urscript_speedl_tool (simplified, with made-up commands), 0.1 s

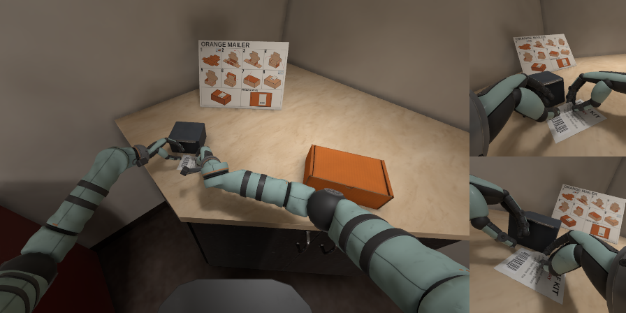R -140 515 448, -53 79 32, 14 -29 95, 4, tips 13 34 102, 17 51 104, -1 50 105. L -198 481 446, 70 71 12, -14 30 -94, 17, tips 13 -24 104, 18 -55 105, 4 -53 105. Base. Head 0 45. Camera 533, 0 74 67, 100 0 0

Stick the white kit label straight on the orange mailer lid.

right: speedl(in_tool([-0.001, 0.003, 0.001, 0.00, 0.00, 0.00]), a=5)
right: rq_move(242)
right: set_thumb([0.000, 0.000, 0.000])
right: set_index([-0.002, -0.009, 0.002])
right: set_middle([0.000, 0.000, 0.000])
left: speedl(in_tool([-0.002, -0.007, 0.022, 0.00, 0.00, 0.00]), a=5)
left: rq_move(197)
left: set_thumb([0.000, 0.000, 0.000])
left: set_index([0.000, 0.000, 0.000])
left: set_middle([0.000, 0.000, 0.000])
set_base([0.000, 0.000, 0.00])
set_head([0.00, 0.00])
